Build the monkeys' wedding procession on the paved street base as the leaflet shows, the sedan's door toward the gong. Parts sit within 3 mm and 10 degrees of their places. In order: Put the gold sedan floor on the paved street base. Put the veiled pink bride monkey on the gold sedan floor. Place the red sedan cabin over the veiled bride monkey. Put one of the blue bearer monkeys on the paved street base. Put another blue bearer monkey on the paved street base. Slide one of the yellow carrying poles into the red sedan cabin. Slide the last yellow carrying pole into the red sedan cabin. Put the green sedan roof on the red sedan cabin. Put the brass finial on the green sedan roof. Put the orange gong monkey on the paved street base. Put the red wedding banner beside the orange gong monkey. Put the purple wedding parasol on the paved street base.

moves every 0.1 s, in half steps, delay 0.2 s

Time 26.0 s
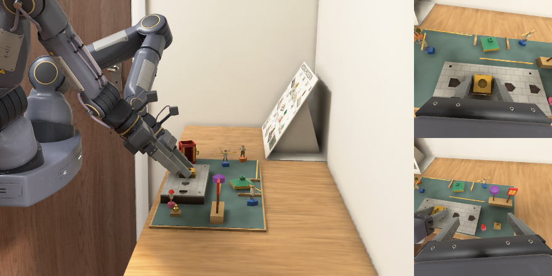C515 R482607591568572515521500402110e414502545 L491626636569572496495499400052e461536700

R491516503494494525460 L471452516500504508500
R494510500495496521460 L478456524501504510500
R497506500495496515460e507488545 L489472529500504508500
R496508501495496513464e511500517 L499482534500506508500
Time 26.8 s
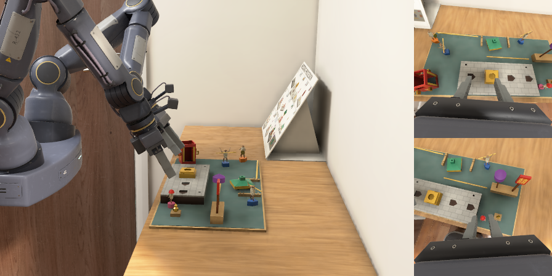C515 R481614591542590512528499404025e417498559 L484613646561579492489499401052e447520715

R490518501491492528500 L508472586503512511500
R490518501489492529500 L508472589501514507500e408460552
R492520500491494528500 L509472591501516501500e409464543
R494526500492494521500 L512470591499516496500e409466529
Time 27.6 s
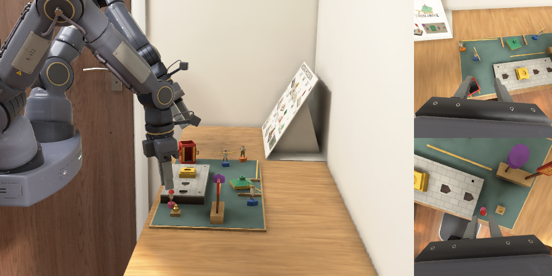C515 R479622591509600504536500407025e430508554 L489602682556581482470499405052e408503732

L510472568496508484500e449526551
L510476562497508489500e450546567
L506480552497506491500e458552563
R499498499 L501486530e472534538
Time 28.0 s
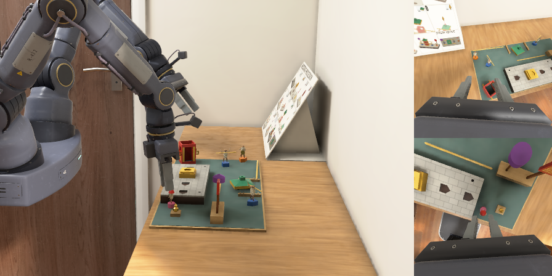C515 R479622591509599504536500407025e430508554 L492595698563573475463499407052e397507742

L500494508
L500498497501500499500
hold
hold
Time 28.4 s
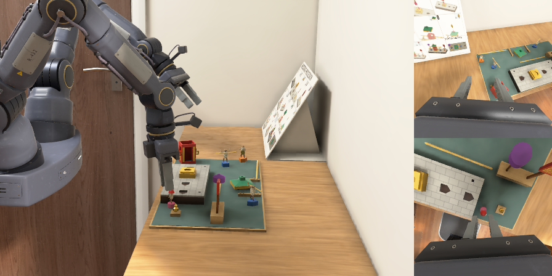C515 R479622591509599504536500407025e430508554 L493593703565571472461499408052e393512747

R500514500500504500500
R501528499500508500500
R503532497500508500500
R503530497
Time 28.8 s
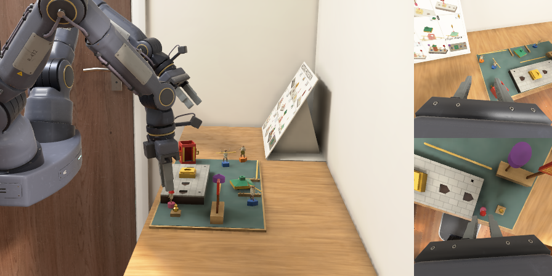C515 R479624591509600503534500406025e432510555 L493593703565571473461500408052e393511746

R500526500501502499500
R501522501
R500518500
R500512500
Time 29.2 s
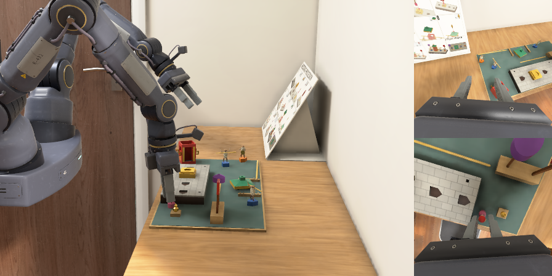C515 R480631591510599504531500405025e436513556 L493593703565571473461500408052e393511746

R499506499
hold
hold
R497498500500500500497
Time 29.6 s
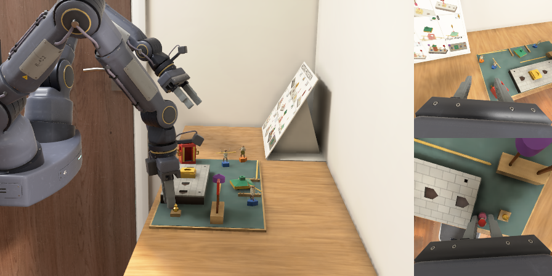C515 R480633591510599504531500405025e437514556 L493593703565571473461500408052e393511746

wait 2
R499500499
hold
R499500499500500500497
hold
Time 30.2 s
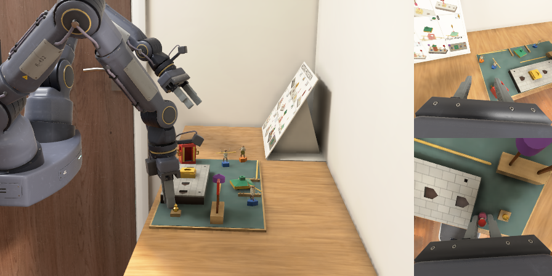C515 R480633591510599504531500405022e437514556 L493593703565571473461500408052e393511746

R499498499500500500497
hold
R499498499500500500497
R497498500500500500497
R497500500500500500497
R497500500500500500497
R500498500500500500497
R500498500
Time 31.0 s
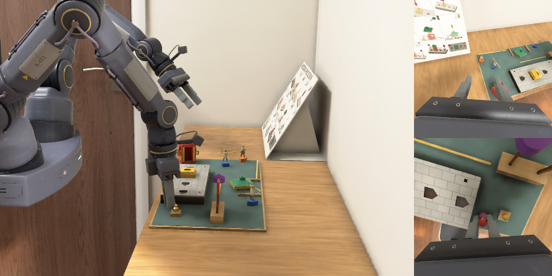C515 R480633591510599503531500405018e437514556 L493593703565571473461500408052e393511746

R499496499
R497478500
R497458500500498500497
R499442501500486500500
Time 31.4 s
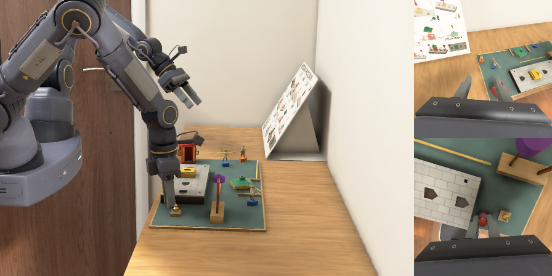C515 R480632591509600503531500405018e436513556 L493593703565571473461500408052e393511746

R500440508500474500500
R504458527501468499500
R508478543500466500500
R510488548500466500500
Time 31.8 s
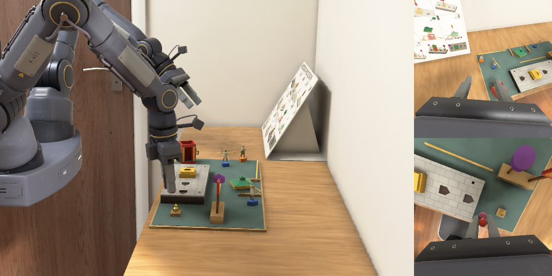C515 R481621593509599505543500410018e430509553 L493593703565571473461500408052e393511746

R510490545500466500500
R508494543500466500500
R506494544501464499500
R506494541501464499500
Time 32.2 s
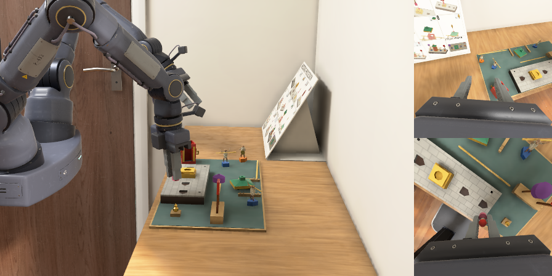C515 R483618603508599507565500424018e435512556 L493593703565571473461500408052e393511746

R508494540500466500500
R508494543500466500500
R506494541501466499500
R506496541501464499500
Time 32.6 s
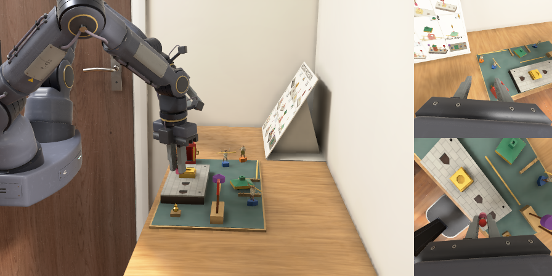C515 R485617612505599509583500444018e440516558 L493593703565571473461500408052e393511746

R508496543500464500500
R507498545500466500500
R509500550500466500500
R510504551500466500500
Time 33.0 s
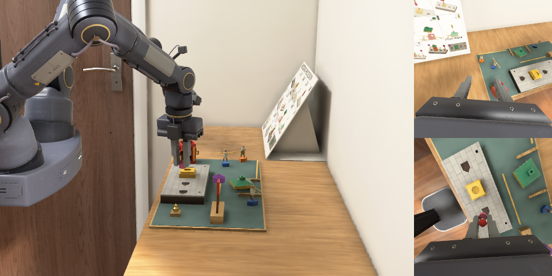C515 R487616622503599510595500469018e445520562 L493593703565571473461500408052e393511746

R510510551501468499500
R506520538501478499500
R501524521501490499500
R500516508
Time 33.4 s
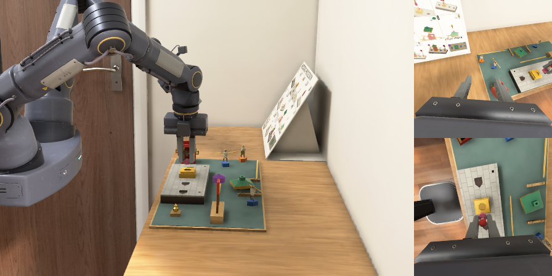C515 R490618633501599511600500493018e451526568 L493593703565571473461500408052e393511746

hold
R499500499499500499500
hold
R499498499500500500500
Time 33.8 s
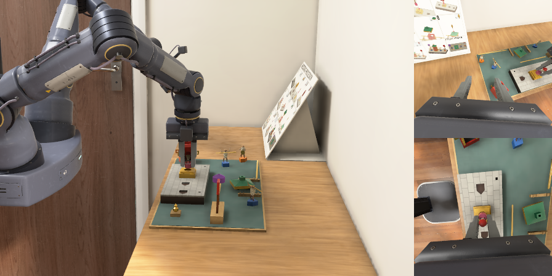C515 R490621635501599511600500495018e452528570 L493593703565571473461500408052e393511746

hold
hold
hold
R497500497
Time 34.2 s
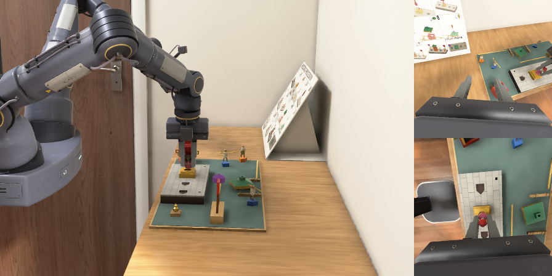C515 R490621635501599511600500496018e452528570 L493593703565571473461500408052e393511746

R496502496
R496504496499500501500
R497504497
R499504499
R499504499
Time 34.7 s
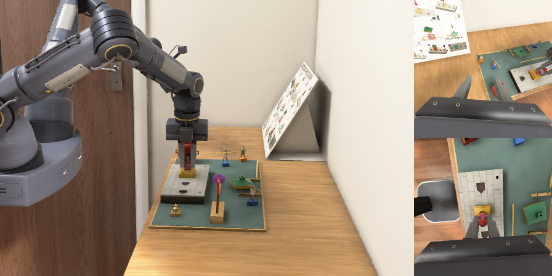C515 R489622635500599510600500496018e452528570 L493593703565571473461500408052e393511746

hold
R497504500
R497504500
R499506499e500498506
